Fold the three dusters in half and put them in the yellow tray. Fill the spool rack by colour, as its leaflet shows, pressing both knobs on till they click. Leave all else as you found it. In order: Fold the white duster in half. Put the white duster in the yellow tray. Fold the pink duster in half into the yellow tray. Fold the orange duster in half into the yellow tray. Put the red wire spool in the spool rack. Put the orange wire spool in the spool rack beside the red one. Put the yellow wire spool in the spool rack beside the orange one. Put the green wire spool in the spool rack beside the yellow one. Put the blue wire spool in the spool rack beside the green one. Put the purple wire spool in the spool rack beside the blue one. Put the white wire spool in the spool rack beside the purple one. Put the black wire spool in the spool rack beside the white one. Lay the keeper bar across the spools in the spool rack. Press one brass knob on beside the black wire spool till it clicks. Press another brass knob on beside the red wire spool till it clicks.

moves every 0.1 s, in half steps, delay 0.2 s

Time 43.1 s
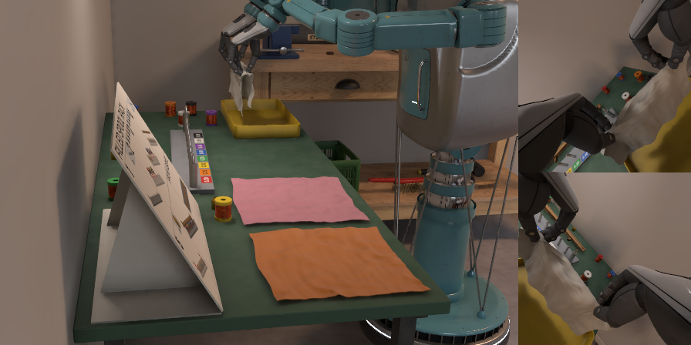C519 R482588744500600500406500466001t516538623i521552625m504556624e550547810 L491588702501600500600499507000t516461623i521446625m504444624e560551645

R500538500 L499538498
R500528500 L501530497500500500500
R500514500 L501516497
hold
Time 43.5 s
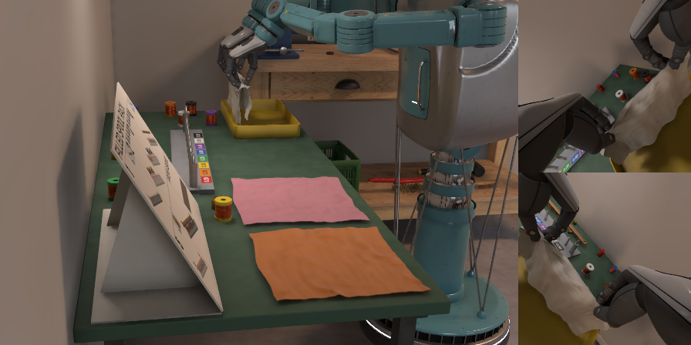C519 R481598746500600500406500466001t516538623i521552625m504556624e551551811 L490597704500600500600500507000t516461623i521446625m504444624e560552647

hold
hold
hold
hold
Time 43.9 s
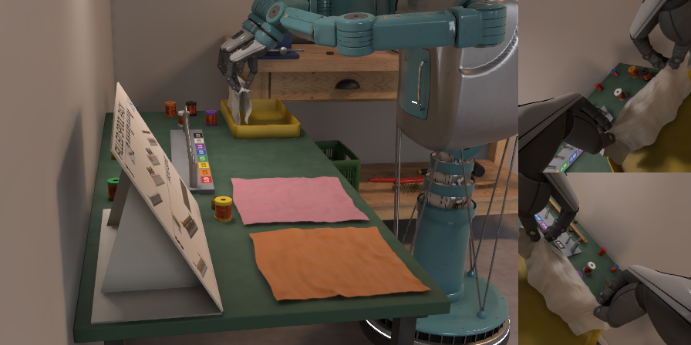C519 R481599746500600500406500466001t516538623i521552625m504556624e551552811 L490599704500600500600500507000t516461623i521446625m504444624e560553647

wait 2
R504504502 L506504501
R512508504 L511508503
R519512505 L518512503
R525514506 L524516504498500501500
